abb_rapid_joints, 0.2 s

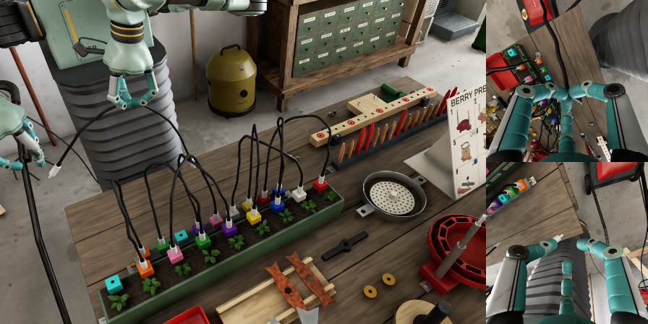R joints 105 59 -91 119 -109 110 -10, 410 -262 288, -1 13 -99, -82 -57 -6, 37, tips 0 -26 147, 23 14 147, -23 13 147. L joints 103 15 -79 100 -110 110 -122, 430 -37 353, 0 -19 -98, -100 -8 2, 1, tips 0 12 132, 5 -4 132, -6 -5 131. Torso joints 368. Base. Camera 1104 -151 802, -62 36 -70, 51 86 0
T_ROB_R: MoveAbsJ [105.0,59.0,-91.0,118.9,-109.3,110.4,-9.6], vmax, fine, tool0;
T_ROB_R: g_MoveTo 36.7;
T_ROB_R: Set_thumb [0.0,-26.1,146.8];
T_ROB_R: Set_index [22.7,13.6,146.9];
T_ROB_R: Set_middle [-22.9,13.2,146.5];
T_ROB_L: MoveAbsJ [103.4,14.8,-78.6,100.5,-109.7,110.3,-122.3], vmax, fine, tool0;
T_ROB_L: g_MoveTo 1.5;
T_ROB_L: Set_thumb [0.0,11.9,132.2];
T_ROB_L: Set_index [5.1,-4.0,131.8];
T_ROB_L: Set_middle [-6.1,-4.9,131.2];
Set_torso [368.1];
Set_base [0.0,0.0,0.0];

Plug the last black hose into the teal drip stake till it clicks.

T_ROB_R: MoveAbsJ [105.0,58.9,-91.0,118.9,-109.3,110.4,-9.6], vmax, fine, tool0;
T_ROB_R: Set_thumb [0.0,-26.2,146.8];
T_ROB_R: Set_index [22.9,13.5,146.9];
T_ROB_R: Set_middle [-23.4,13.8,147.2];
T_ROB_L: MoveAbsJ [103.4,14.6,-78.4,100.2,-109.7,110.0,-122.1], vmax, fine, tool0;
T_ROB_L: g_MoveTo 0.0;
T_ROB_L: Set_thumb [0.0,5.2,128.0];
T_ROB_L: Set_index [-2.7,1.5,125.4];
T_ROB_L: Set_middle [-0.4,0.0,126.2];
Set_base [0.0,-0.2,0.0];
